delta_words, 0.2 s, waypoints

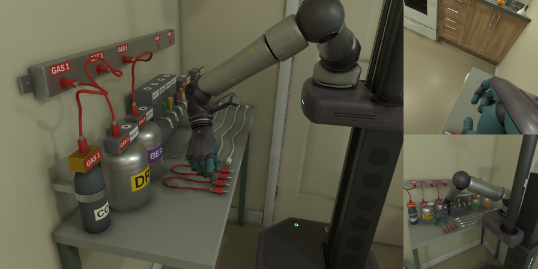R 40 433 679, 30 95 -7, -23 0 -97, 15, tips 17 26 107, 17 68 108, 6 44 74, -10 40 66, -21 39 60. Base. Camera 508, 0 41 91, 100 0 0

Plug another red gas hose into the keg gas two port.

R left 1 tipaway 0 close 1t500499500i500500500m500500501r500500500l500500500 B501470501
